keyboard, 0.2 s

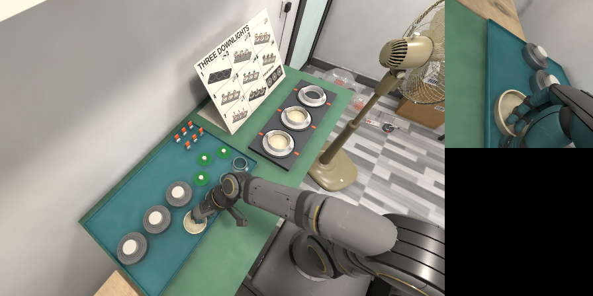R -86 664 140, 0 100 0, -97 0 -23, 14, tips 12 26 104, 20 52 106, 6 53 105. Base. Camera 688, -4 86 51, 100 5 0

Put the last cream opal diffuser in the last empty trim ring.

> f2
